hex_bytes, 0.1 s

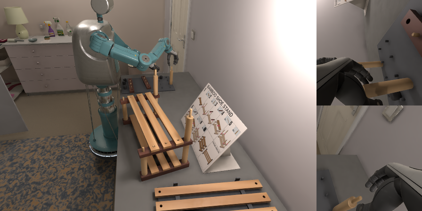R 119 566 1496, 0 100 0, 79 0 61, 41, tips 15 19 124, 21 75 125, 4 74 125. L -25 649 1564, 47 73 49, -76 5 65, 45, tips 15 -17 124, 21 -77 125, 5 -76 125. Base. Camera 767, 0 55 83, 100 0 0

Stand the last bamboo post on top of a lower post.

80080080080080080093B8008008008008008008008008007DA7FD7E07E38E87E886D800800800800800800800800800800800800
